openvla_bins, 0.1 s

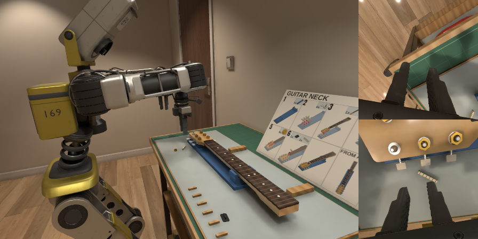R 23 50 990, 8 96 26, 34 22 -92, 25. L -91 -72 1228, 8 96 26, 87 6 -48, 25. Base. Camera 402, -8 -96 -26

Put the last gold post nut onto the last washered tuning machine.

122 131 124 124 90 119 58 128 128 128 128 128 128 58 128 128 128
